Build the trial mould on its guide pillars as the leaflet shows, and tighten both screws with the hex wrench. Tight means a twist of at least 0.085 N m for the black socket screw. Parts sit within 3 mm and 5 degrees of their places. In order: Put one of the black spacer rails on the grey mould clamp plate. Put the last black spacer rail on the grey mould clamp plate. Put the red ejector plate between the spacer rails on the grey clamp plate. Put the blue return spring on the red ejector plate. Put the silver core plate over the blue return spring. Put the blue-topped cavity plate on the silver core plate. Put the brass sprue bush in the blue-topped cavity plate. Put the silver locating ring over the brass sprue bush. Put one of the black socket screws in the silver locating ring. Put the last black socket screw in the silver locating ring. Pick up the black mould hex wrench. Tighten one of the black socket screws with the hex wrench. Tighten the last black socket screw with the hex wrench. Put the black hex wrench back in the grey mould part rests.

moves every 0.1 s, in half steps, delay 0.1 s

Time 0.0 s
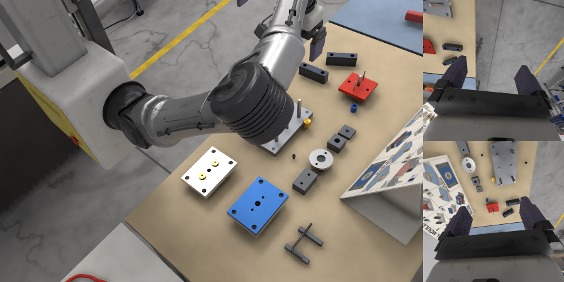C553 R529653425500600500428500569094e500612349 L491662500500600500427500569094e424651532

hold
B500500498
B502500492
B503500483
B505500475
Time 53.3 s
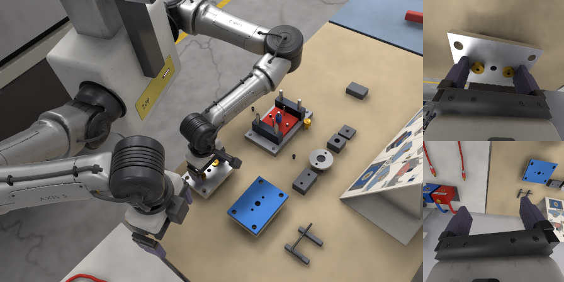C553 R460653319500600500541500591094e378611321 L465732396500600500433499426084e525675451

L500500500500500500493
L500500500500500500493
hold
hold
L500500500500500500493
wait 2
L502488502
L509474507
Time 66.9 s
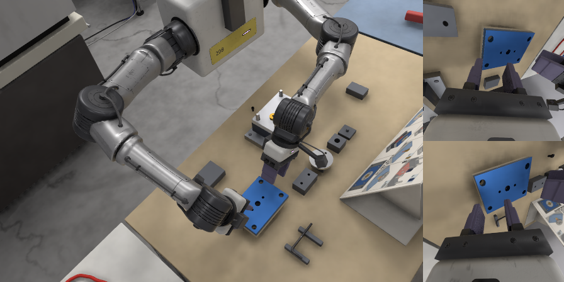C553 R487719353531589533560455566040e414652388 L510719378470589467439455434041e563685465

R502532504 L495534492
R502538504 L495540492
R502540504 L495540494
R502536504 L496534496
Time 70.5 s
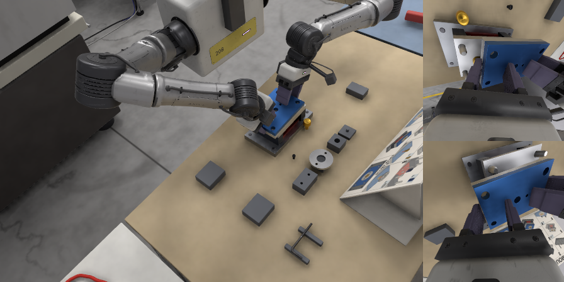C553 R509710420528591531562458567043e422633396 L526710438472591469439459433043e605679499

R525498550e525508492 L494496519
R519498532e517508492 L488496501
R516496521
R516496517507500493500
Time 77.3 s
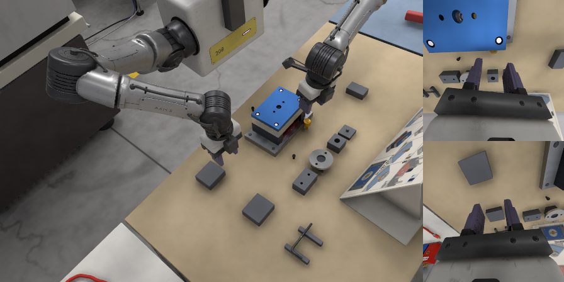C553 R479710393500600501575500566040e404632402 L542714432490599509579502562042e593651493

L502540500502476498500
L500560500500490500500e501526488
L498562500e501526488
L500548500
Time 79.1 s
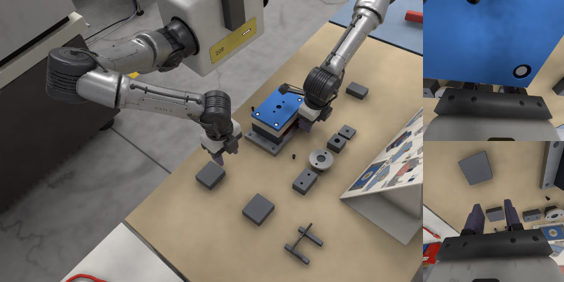C553 R479710393500600501575500566040e404632402 L543735432491599509569500573042e593660489

hold
L500502500502500500500
L500500500502500500497
L500500500
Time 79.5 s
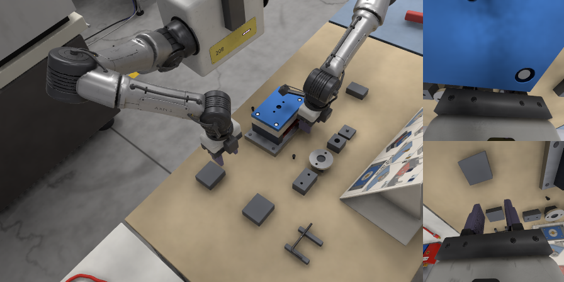C553 R479710393500600501575500566040e404632402 L543735432491599509569500573042e593660489

hold
hold
L500500500500500500497
hold
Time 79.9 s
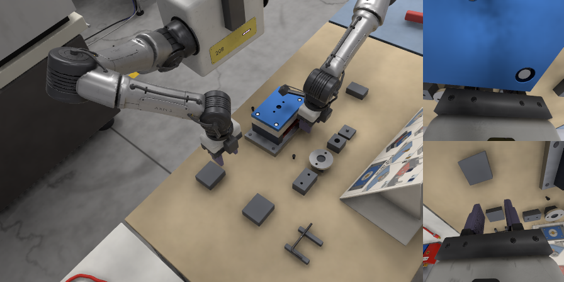C553 R479710393500600501575500566040e404632402 L543735432491599509569499573036e593660489

L500500500500500500497
hold
L500500500500500500497
hold
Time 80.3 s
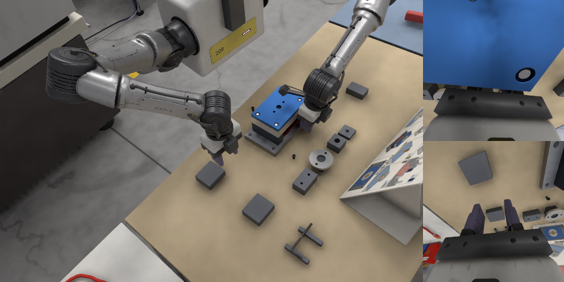C553 R479710393500600501575500566040e404632402 L543735432491599509569499573030e593660489

L500500500500500500497
hold
L500500500500500500497
hold
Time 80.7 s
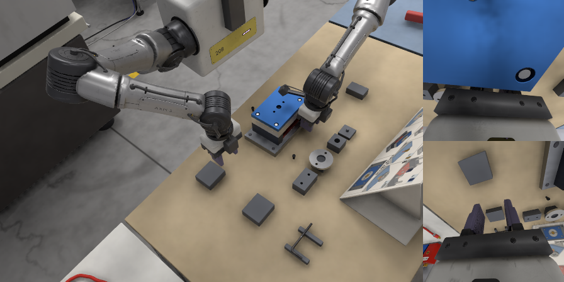C553 R479710393500600501575500566040e404632402 L543735432491599509569499573024e593661489

L500500500500500500497
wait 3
L500488500
L500474500
L500450500
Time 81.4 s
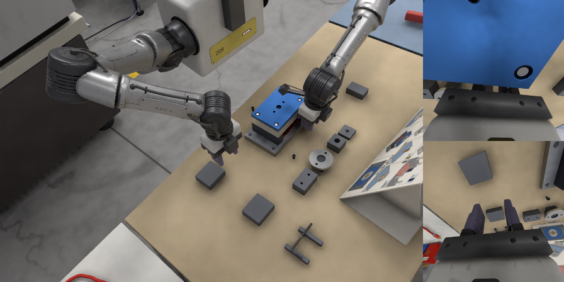C553 R479710393500600501575500566040e404632402 L543734432491599509569499573023e593660489

R500500500 L500430500e497460514
L500418500e493450517
L500412500
L498416500
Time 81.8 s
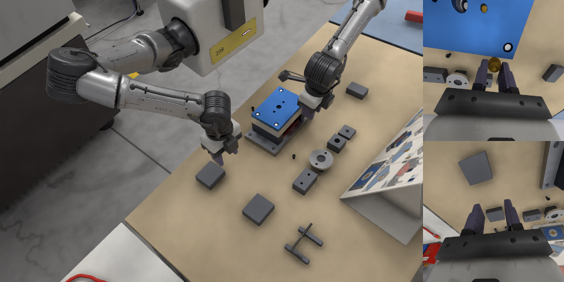C553 R479710393500600501575500566040e404633402 L543719432491599509569500573023e593652492

L490428501500504500500
L466452505500510500500
L442476507500518500500
L421496511500526500500e463488469
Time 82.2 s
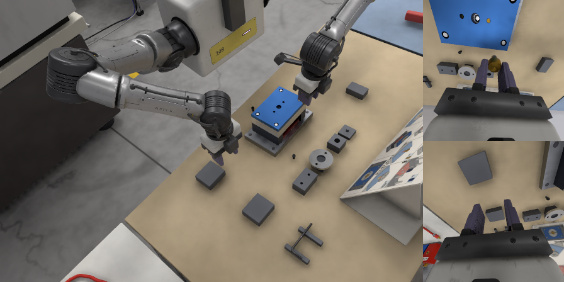C553 R479710393500600501575500566040e404633402 L536705433492599510574500568023e589645492

L415508514500528500500e459494464
L431512510500522502500e467500469
L456512506500514502500
L480506504500508500500
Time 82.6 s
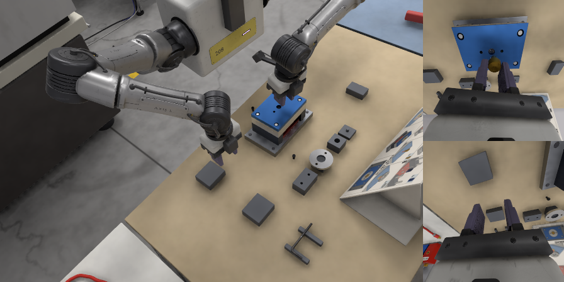C553 R479710393500600501575500566040e404633402 L522707435493599511583500555023e583644487

L494502503500504500500
L500500500
hold
hold
hold
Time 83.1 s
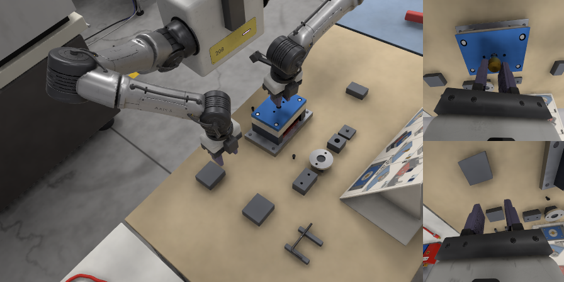C553 R479710393500600501575500566040e404633402 L521707435493599511585500553023e582644485

L500504500
L502508500
L502512498
L502514498
L500516500500500498500
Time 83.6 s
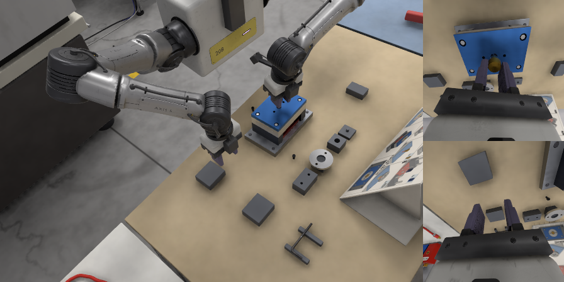C553 R479710393500600501575500566040e404633402 L521709435493599511585500553023e582645485

L500516500
L500516500
L500518500
L500518500
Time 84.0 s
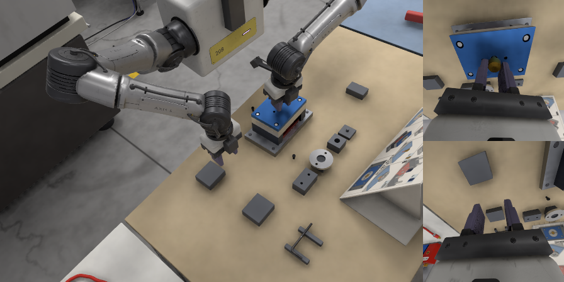C553 R479710393500600501575500566040e404633402 L521713435494599511585499553023e582647484

L500516500
L500512500
L500510500
hold
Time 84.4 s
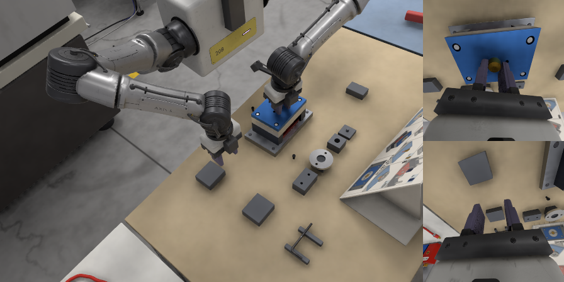C553 R479710393500600501575500566040e404633402 L521716435494599511585499553023e582649483

hold
L500500500
hold
hold
hold
L500500500500500500513
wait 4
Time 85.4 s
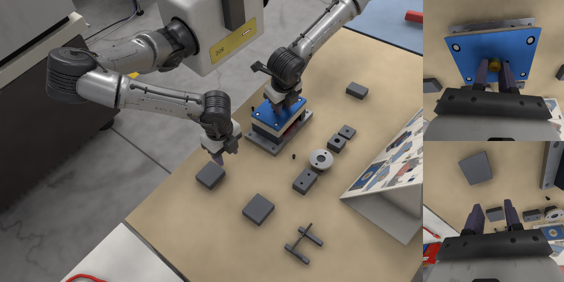C553 R479710393500600501575500566040e404633402 L521716435494599511585499553028e582649483

hold
L500498500
L500492500
L502482498500502500540
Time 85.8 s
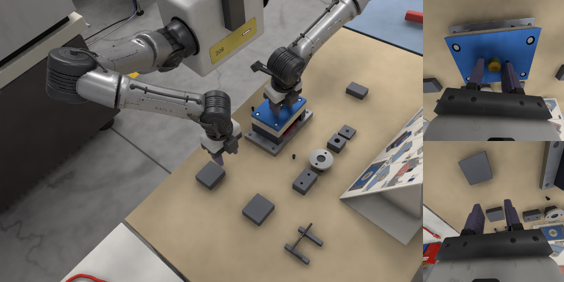C553 R479710393500600501575500566040e404633402 L521715435494599511585499553036e582649483

L505470491500506500540
L516468476498514500540
L532480451494528501540
L546502430492542501535
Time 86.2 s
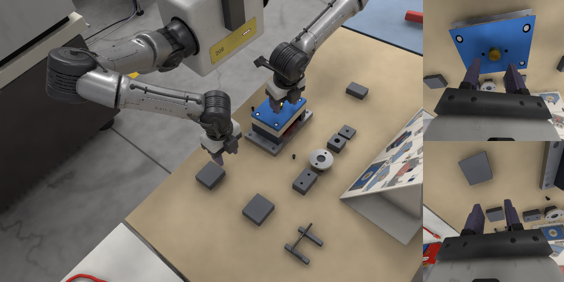C553 R479710393500600501575500566040e404633402 L524710431495599510589500546054e582647484

L556522413490554501500e494542476
L563538402488560499500e489550471
L565554400488560497500e483560465
L560562408490556497500e479562466
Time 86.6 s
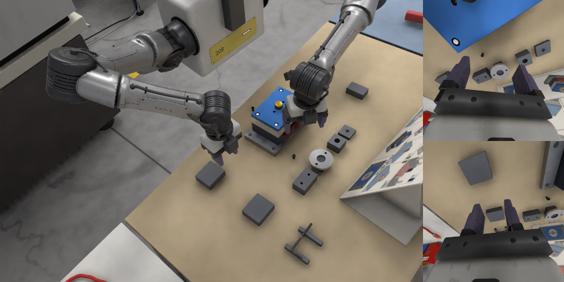C553 R479710393500600500575500566040e404632402 L538717410498600504600502502084e580659477

L548558429492544497500e479552472
L532546453494530499500
L516530474496516498500
L505516491
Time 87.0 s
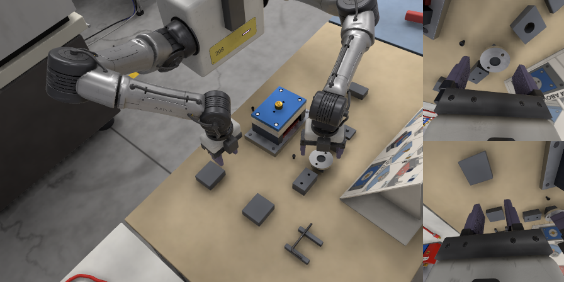C553 R479710393500600500575500566040e404632402 L545727399499600501598501478084e577669473

L500506498
hold
hold
L500508500
L500516500
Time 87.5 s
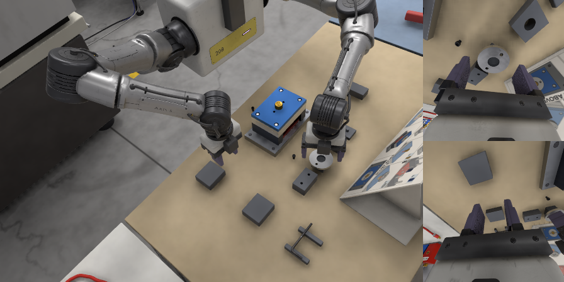C553 R479710393500600501575500566040e404633402 L545728399500600500598500478084e577669473

L500518500
L500518500
L500518500
L500518500
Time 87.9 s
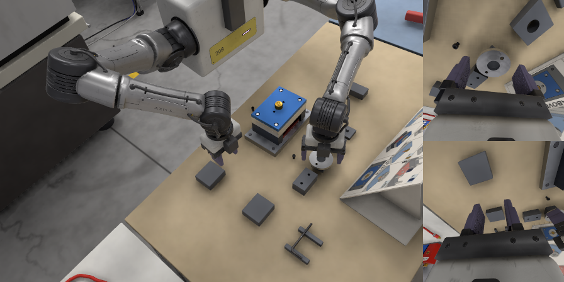C553 R479710393500600501575500566040e404633402 L546732399500600500598500478084e577672473

L500514500
L500508500
hold
hold
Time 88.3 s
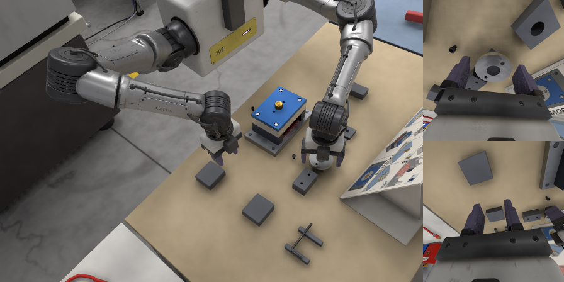C553 R479710393500600501575500566040e404633402 L546734399500600500598500478084e577673472

L500500500500500500497
hold
hold
L500500500500500500497
hold
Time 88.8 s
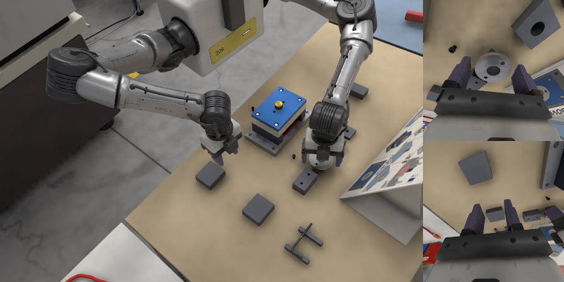C553 R479710393500600501575500566040e404633402 L546734399500600500598500478078e577673472

L500500500500500500497
hold
L500500500500500500497
hold
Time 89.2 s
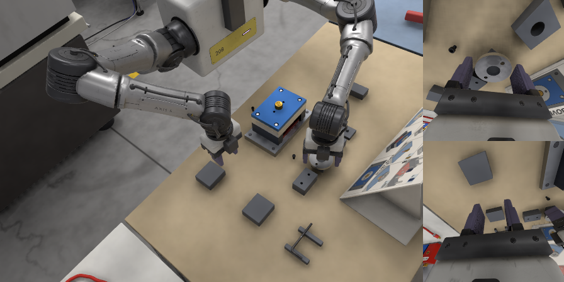C553 R479710393500600501575500566040e404633402 L546734399500600500598500478072e577673472

L500500500500500500497
hold
L500500500500500500497
hold
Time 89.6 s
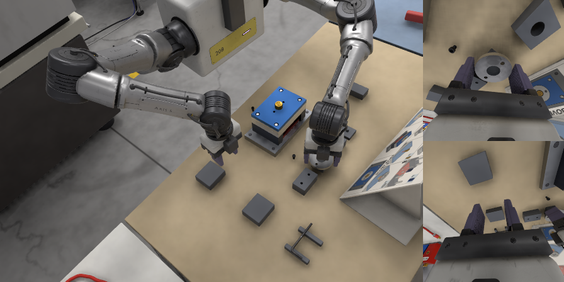C553 R479710393500600501575500566040e404633402 L546734399500600500598500478066e577673472

L500500500500500500497
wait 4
L500488500
L496474504
L488450519e509462511
L475430538e516444521
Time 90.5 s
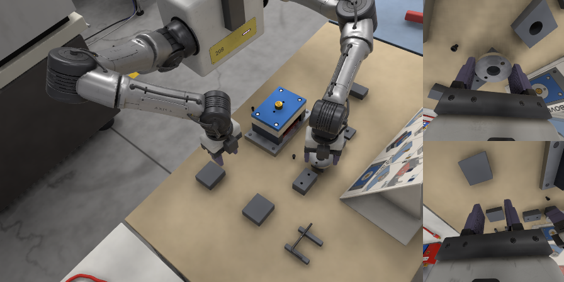C553 R479710393500600501575500566040e404633402 L545731399500600500598500478066e578669474

L459416562e523434530
L445416583e526432538
L438430596e522436538
L435450600e517448535
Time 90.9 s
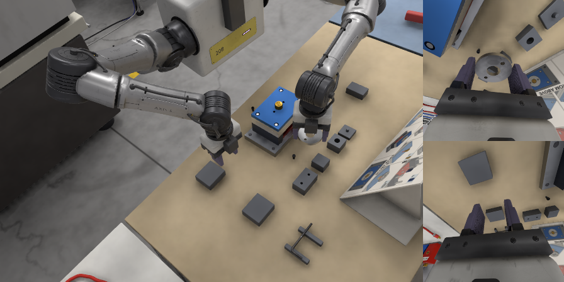C553 R479710393500600501575499566040e404632402 L537716411500600500598500478066e582658479

L437474598e512462527
L444494587e508476517
L458504566e503486510
L472504543e500492504
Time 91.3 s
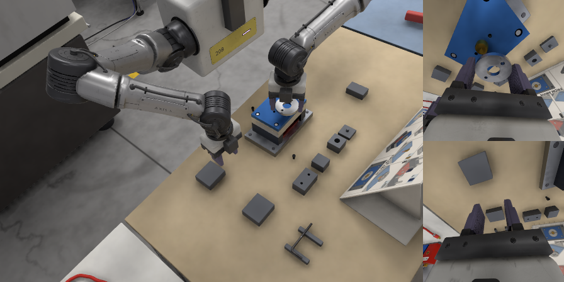C553 R479710393500600501575499566040e404633402 L522709433500600500598500478066e584649485

L486504521e500498500
hold
hold
hold
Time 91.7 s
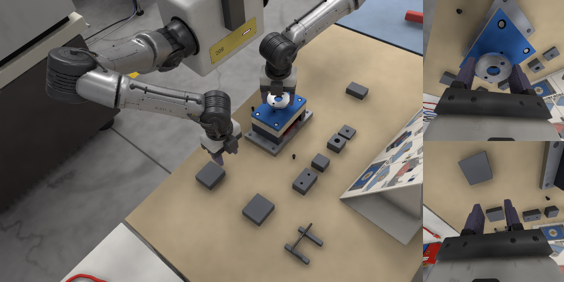C553 R479710393500600501575500566040e404632402 L520710437500600500598500478066e584648485

hold
L500504500500502500500
L500508500
L500512500
L502516498500500502500
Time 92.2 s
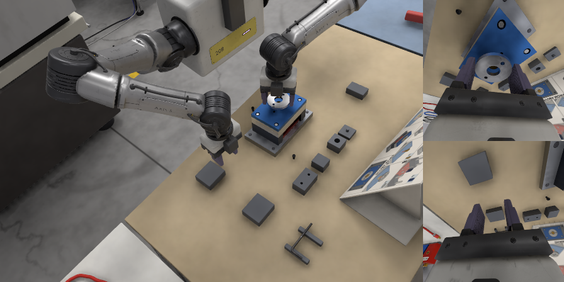C553 R479710393500600501575500566040e404632402 L520711437500600500597500477066e584649485

L502516498
L502514500
L500514500
L500514500
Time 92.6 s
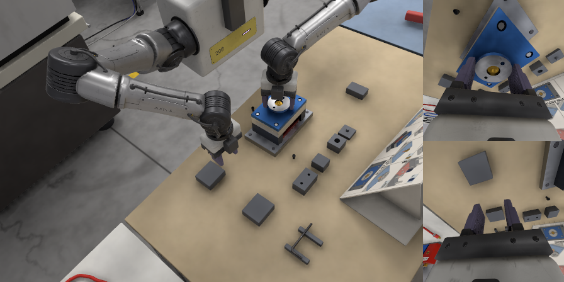C553 R479710393500600501575500566040e404632402 L520715437499600500597501477066e585651484

L500512500
L500508500
L500506500
hold
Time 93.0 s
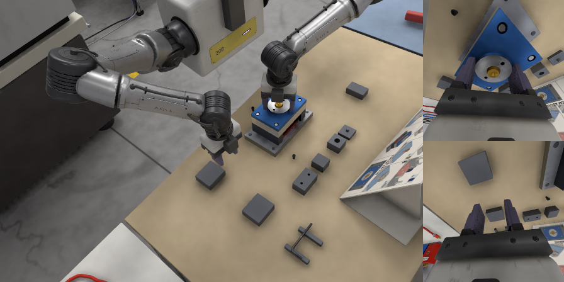C553 R479710393500600501575500566040e404632402 L520717437499600500597501477066e585653484

hold
L500500500
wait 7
L500500500500500500512
hold
hold
hold
hold
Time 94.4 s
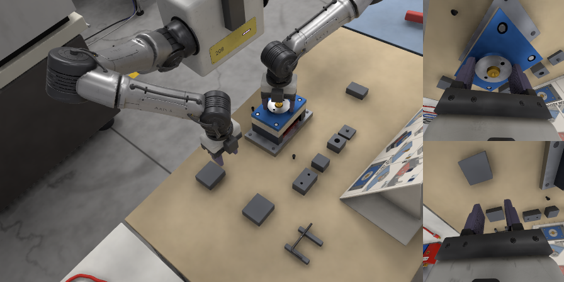C553 R479710393500600501575500566040e404632402 L520717437499600500597501477069e585653484

hold
L500498500
L500492500
L498482502500500500460
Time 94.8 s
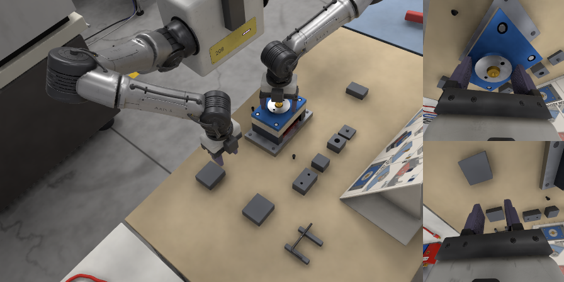C553 R479710393500600501575500566040e404632402 L520716437499600500597501477078e585652484

L495470507500500500460
L486464517500500500460
L469474539
L451488561500500500460
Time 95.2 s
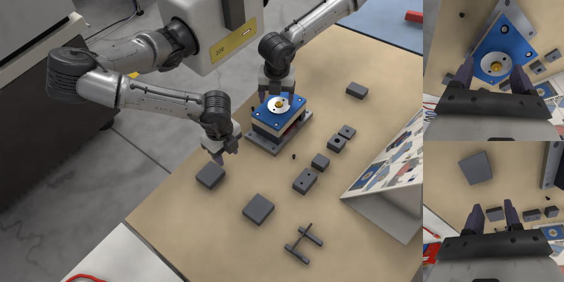C553 R479710393500600501575500566040e404632402 L517710442499600500597501477061e584648485

L437498576500498500465e475472494
L435504578e467472489
L448518565502500500500
L464538545502500500500
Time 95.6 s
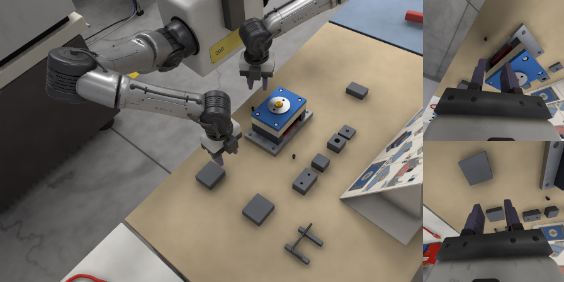C553 R479710393500600501575500566040e404632402 L505710456499600500598500478027e580644484

L480562524
L493576509
L498578502
L500566500
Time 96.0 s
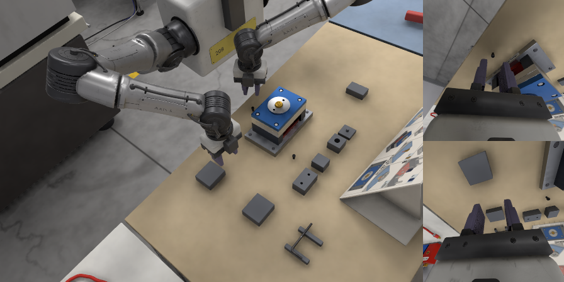C553 R479710393500600501575500566040e404632402 L501724460500600500598500478026e576649479

L500542500
L500522500
L500508500
hold
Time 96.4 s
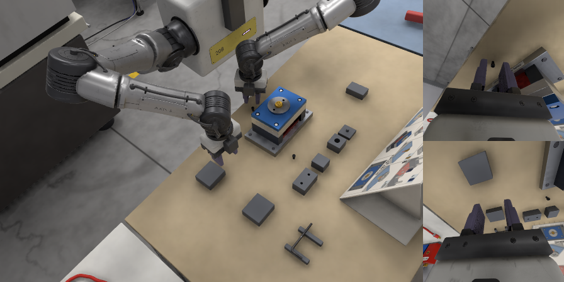C553 R479710393500600501575500566040e404632402 L501732460500600500598500478026e575655476

hold
L502508498
L502516498
L500518498500502498500
L500518498e489502493
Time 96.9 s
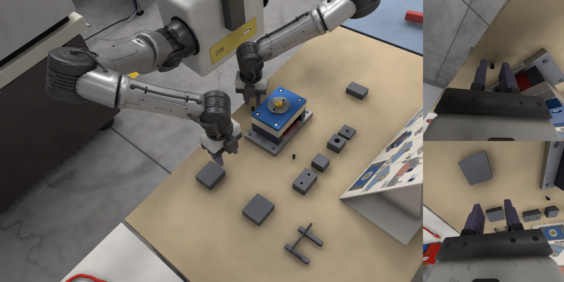C553 R479710393500600501575500566040e404632402 L501735460500600500598500478026e575656475

L500518500
L502518500
L500514500
L500508500
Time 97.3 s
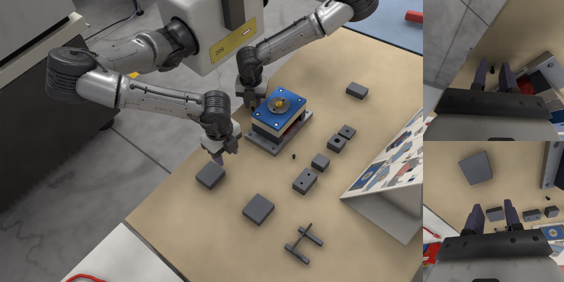C553 R479710393500600501575500566040e404632402 L501738460501600500597500477026e574658474

hold
hold
L500500500498500500497
L500500500498500500496
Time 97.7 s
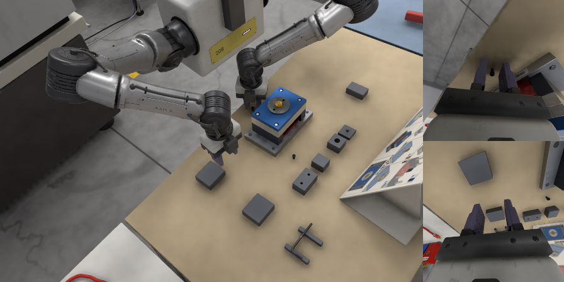C553 R479710393500600501575500566040e404632402 L501739460500600500597500477026e574658474

L500500500500500500509
hold
L500500500500500500497
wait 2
L500500500500500500496
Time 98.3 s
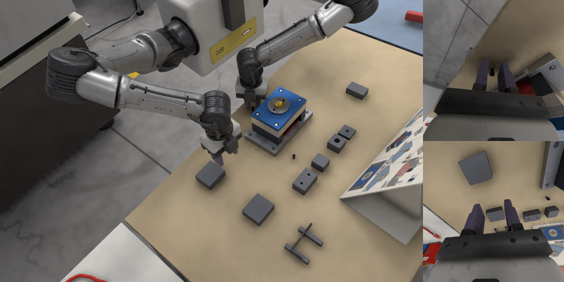C553 R479710393500600501575500566040e404632402 L501739460500600500597500478022e574658474

L500500500500500500509
L500500500500500500497
hold
hold
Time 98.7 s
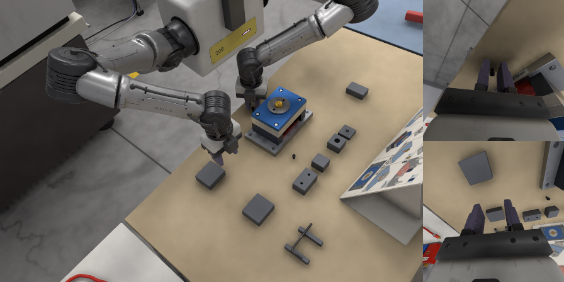C553 R479710393500600501575500566040e404632402 L501739460500600500597500478018e574658474

L500500500500500500496
hold
L500500500500500500497
hold
